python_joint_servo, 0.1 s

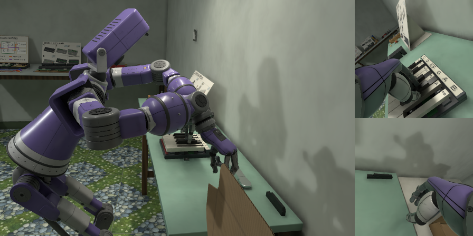R joints 150 81 -111 111 -120 85 -105, 499 -446 973, 0 -1 -100, 70 -71 0, 27, tips 15 26 125, 24 68 126, 6 68 125, -10 40 66. L joints 134 -1 -113 80 95 -107 162, 503 11 888, 0 3 -100, -7 -100 -3, 11, tips 16 -34 125, 24 -60 125, 7 -59 125, -10 -43 56. Torso joints 352. Base. Camera 191 -1229 1415, 19 93 -32, 98 -18 5
right.servo_j([2.613, 1.413, -1.940, 1.938, -2.090, 1.482, -1.828])
right.gripper.move(0.027)
right.move_thumb(0.015, 0.026, 0.125)
right.move_index(0.024, 0.068, 0.126)
right.move_middle(0.006, 0.068, 0.125)
right.move_ring(-0.010, 0.040, 0.066)
left.servo_j([2.336, -0.020, -1.967, 1.395, 1.659, -1.873, 2.821])
left.gripper.move(0.011)
left.move_thumb(0.016, -0.034, 0.125)
left.move_index(0.024, -0.060, 0.125)
left.move_middle(0.007, -0.059, 0.125)
left.move_ring(-0.010, -0.043, 0.056)
torso.move(0.352)
base.move(0.000, 0.000, 0.000)

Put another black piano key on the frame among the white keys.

right.move_index(0.024, 0.068, 0.125)
right.move_middle(0.006, 0.067, 0.125)
right.move_ring(-0.010, 0.040, 0.065)
left.servo_j([2.336, -0.020, -1.967, 1.396, 1.659, -1.873, 2.822])
left.gripper.move(0.017)
left.move_thumb(0.016, -0.031, 0.125)
left.move_index(0.024, -0.062, 0.125)
left.move_middle(0.007, -0.062, 0.125)
